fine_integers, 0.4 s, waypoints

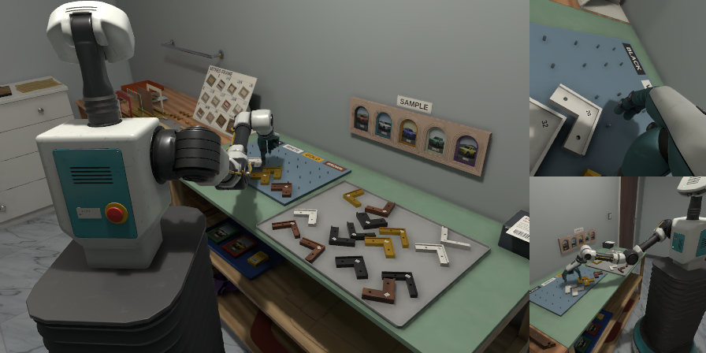R 719 -252 62, 3 0 -100, 100 -6 3, 83, tips 15 -2 124, 24 95 126, 6 97 125, -10 40 66, -21 39 59. Base. Camera -725 -422 754, 87 11 -47, 9 -99 -6
71923,-25178,6150,22742,21442,327,8293,1525,-194,12448,2367,9546,12570,597,9653,12518,-960,4036,6626,-2145,3915,5920,0,0,0

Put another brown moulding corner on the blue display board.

71922,-25184,6133,22744,21442,333,8319,1515,-197,12444,2372,9551,12567,596,9632,12518,-968,4006,6582,-2127,3926,5923,-572,1959,-1889
